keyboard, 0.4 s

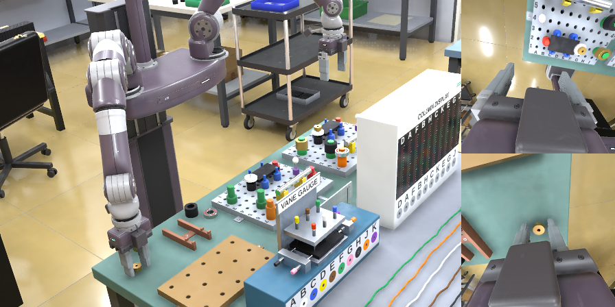R -316 875 1147, 1 100 0, -67 0 -74, 39. L 281 676 1855, 0 100 0, -67 0 -74, 94. Base. Camera 892, -4 46 89, 100 10 0

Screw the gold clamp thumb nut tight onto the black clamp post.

R> x21
